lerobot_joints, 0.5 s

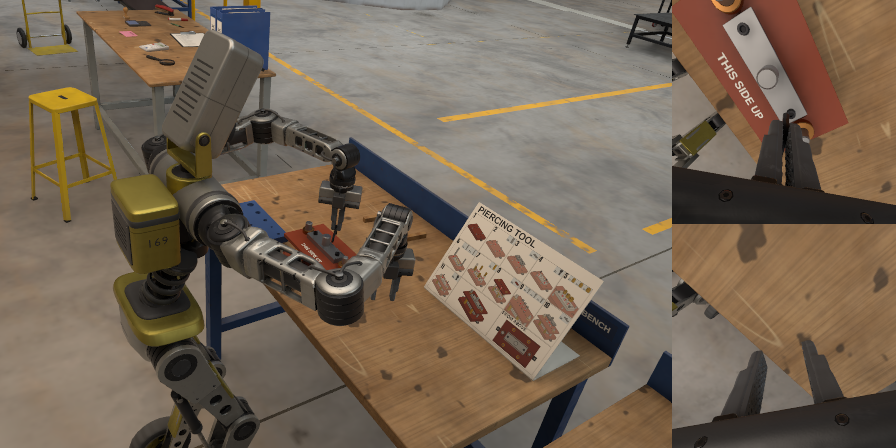R joints 114 77 -107 113 -83 94 -25, 374 -360 192, 0 -1 -100, 87 -50 0, 35. L joints 100 2 -91 77 -80 91 123, 435 -64 202, 0 0 -100, 75 -67 0, 5. Torso joints 416. Base. Camera -392 -1165 1032, 51 69 -51, 83 -55 10
{"right_j1.pos": 113.7, "right_j2.pos": 77.4, "right_j3.pos": -106.6, "right_j4.pos": 113.3, "right_j5.pos": -83.0, "right_j6.pos": 94.2, "right_j7.pos": -24.7, "right_grip.pos": 32, "left_j1.pos": 100.0, "left_j2.pos": 1.5, "left_j3.pos": -91.3, "left_j4.pos": 76.7, "left_j5.pos": -79.7, "left_j6.pos": 91.2, "left_j7.pos": 123.4, "left_grip.pos": 5, "t1.pos": 416.0, "forward.pos": 0.0, "left.pos": 0.0, "turn_left.pos": 0.0}

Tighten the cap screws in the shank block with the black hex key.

{"right_j1.pos": 113.7, "right_j2.pos": 77.4, "right_j3.pos": -106.6, "right_j4.pos": 113.2, "right_j5.pos": -83.0, "right_j6.pos": 94.2, "right_j7.pos": -24.7, "right_grip.pos": 32, "left_j1.pos": 98.1, "left_j2.pos": -3.0, "left_j3.pos": -94.6, "left_j4.pos": 72.8, "left_j5.pos": -80.8, "left_j6.pos": 87.7, "left_j7.pos": 150.2, "left_grip.pos": 0, "t1.pos": 416.0, "forward.pos": 0.1, "left.pos": 0.0, "turn_left.pos": 0.0}
